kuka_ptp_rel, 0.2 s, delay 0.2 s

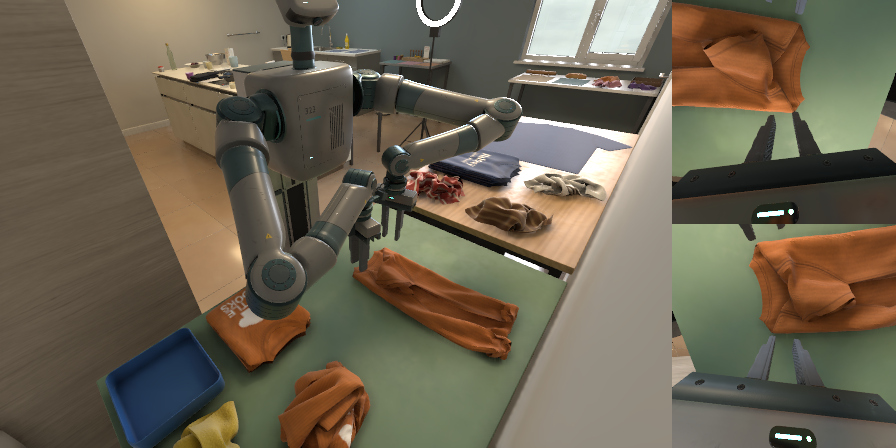R joints 63 29 -89 141 65 -101 32, 341 -97 84, 0 0 -100, 97 -23 0, 32. L joints 83 22 -112 141 66 -80 45, 328 80 83, 0 0 -100, -97 -23 0, 32. Torso joints 720. Base. Camera 782 -616 699, -59 57 -57, 72 70 -4

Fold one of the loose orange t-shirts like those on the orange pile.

R: PTP_REL {A1 -1.68, A2 -0.04, A3 -2.57, A4 -1.78, A5 -3.59, A6 1.60, A7 -3.73}
L: PTP_REL {A1 -2.19, A2 -0.43, A3 -2.16, A4 -1.98, A5 -3.09, A6 0.85, A7 -2.94}
